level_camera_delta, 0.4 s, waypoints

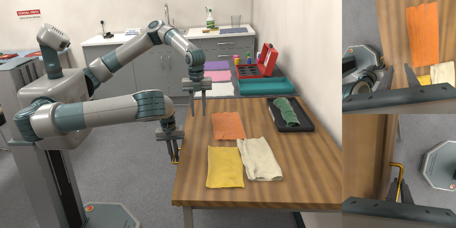R -50 774 1153, 8 100 -1, -99 8 13, 12. L 77 556 1187, 0 100 0, 100 0 -9, 38. Base. Camera 1497, -4 42 91, 100 9 0

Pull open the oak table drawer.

R336500523500501501488 L499499500500500500500 B500500500
